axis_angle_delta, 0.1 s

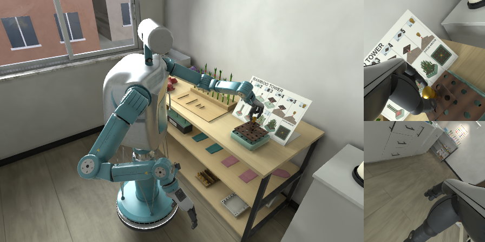R 324 -503 58, -1 -1 -100, 82 -58 0, 96, tips 15 -12 123, 21 106 124, 4 106 125. L 652 105 160, 0 -1 -100, -82 -57 0, 18, tips 15 -23 124, 15 -70 125, 7 -43 73. Base. Camera 372 -1024 879, -10 81 -57, 99 14 2

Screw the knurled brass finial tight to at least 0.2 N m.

right position: 0.0 0.0 0.0; thumb: 0.0 0.0 0.0; index: 0.0 0.0 0.0
left position: -0.1 0.0 0.0; rotation: 0.22 0.01 0.98 3.0; gripper: 1.7; thumb: 0.1 0.0 0.0; index: 0.0 0.0 0.0; middle: -0.1 -0.1 0.1
base: 0.0 0.0 0.0
